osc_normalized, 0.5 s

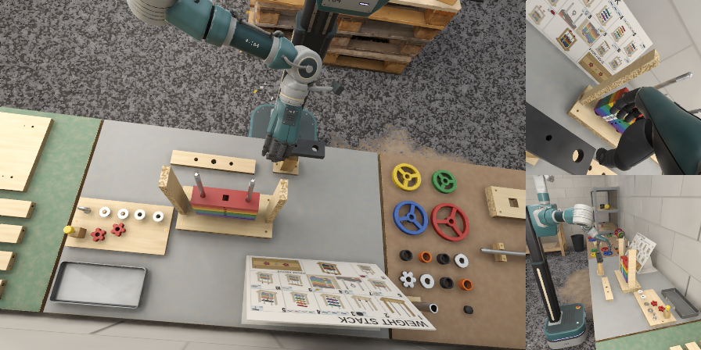R 441 -115 239, 3 -17 -99, 100 2 2, 57, tips 15 11 124, 21 83 125, 4 83 126, -12 83 121, -28 85 109. Base. Camera 791 -202 933, -35 7 -93, -8 99 10

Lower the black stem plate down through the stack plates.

[-0.216, 0.339, -0.255, 0.002, 0.024, -0.017, -0.19, 0.000, 0.000, 0.000, 0.000, 0.000, 0.000, 0.000, 0.000, 0.000, 0.000, 0.000, 0.000, 0.000, 0.000, 0.000, 0.000, 0.000, 0.000]
